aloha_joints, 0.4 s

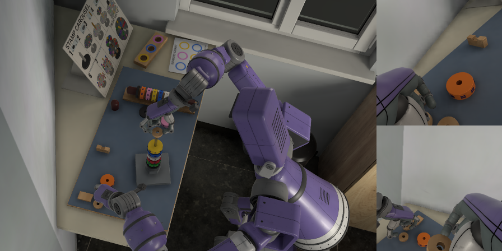R joints 153 36 -76 104 95 -77 66, 509 0 282, -9 33 -94, 97 25 0, 19, tips 17 23 107, 17 69 108, 6 45 63, -11 43 57. L joints 126 52 -87 96 79 -55 30, 624 165 32, -4 -13 -99, -94 35 0, 27, tips 16 -18 106, 16 -76 107, 6 -43 75, -10 -40 66. Torso joints 243. Base. Camera 390 740 1539, 2 -54 -84, -97 -21 12
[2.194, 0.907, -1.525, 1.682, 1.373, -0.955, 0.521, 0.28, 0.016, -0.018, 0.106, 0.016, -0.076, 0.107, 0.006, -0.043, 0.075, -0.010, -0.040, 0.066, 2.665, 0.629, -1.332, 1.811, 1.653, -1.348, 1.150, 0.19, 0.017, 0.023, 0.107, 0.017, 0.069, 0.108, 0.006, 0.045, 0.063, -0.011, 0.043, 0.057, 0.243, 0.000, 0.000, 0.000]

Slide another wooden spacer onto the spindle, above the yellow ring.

[2.193, 0.907, -1.525, 1.682, 1.373, -0.955, 0.521, 0.28, 0.016, -0.017, 0.106, 0.016, -0.075, 0.107, 0.006, -0.043, 0.074, -0.010, -0.041, 0.066, 2.645, 0.640, -1.339, 1.840, 1.632, -1.332, 1.165, 0.03, 0.017, 0.026, 0.105, 0.018, 0.063, 0.106, 0.006, 0.044, 0.063, -0.011, 0.043, 0.057, 0.243, 0.000, 0.000, 0.000]
